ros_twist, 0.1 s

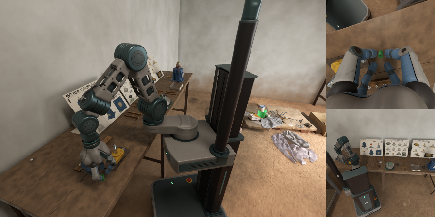R 478 149 52, 0 0 -100, 100 1 0, 34, tips 0 -27 157, 27 0 157, 0 26 157, -27 0 157. Base. Camera 288 644 617, -15 -86 -49, -98 18 -1

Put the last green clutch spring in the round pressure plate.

twist: {linear: {x: 0.002, y: 0.001, z: -0.061}, angular: {x: 0.00, y: 0.00, z: 0.00}}
gripper: {position: 0.035}
thumb: {thumb_x: 0.000, thumb_y: 0.000, thumb_z: 0.000}
index: {index_x: 0.000, index_y: 0.000, index_z: 0.000}
middle: {middle_x: 0.000, middle_y: 0.000, middle_z: 0.000}
ring: {ring_x: 0.000, ring_y: 0.000, ring_z: 0.000}
cmd_vel: {linear: {x: 0.000, y: 0.000}, angular: {z: 0.00}}
